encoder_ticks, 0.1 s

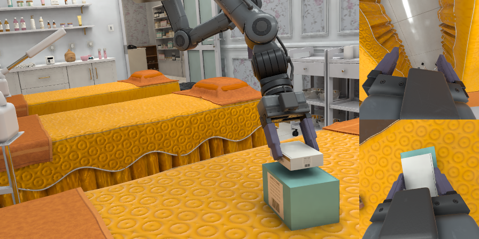R joints 44 70 -101 51 -25 -15 162, 316 -819 131, 10 -56 -82, -99 -17 0, 69. L joints 10 -3 -39 104 9 -114 30, 392 -2 272, 0 0 -100, 0 -100 0, 94. Torso joints 530. Base. Camera 104 -1553 386, -3 97 -22, 100 1 -9
2546,2847,904,2633,1761,1873,3895,69,2159,2012,1608,3231,2150,753,2394,94,530,0,0,2048

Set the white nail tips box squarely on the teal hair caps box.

2521,2802,905,2549,1782,1910,3891,63,2159,2012,1608,3231,2150,753,2394,94,530,0,0,2048
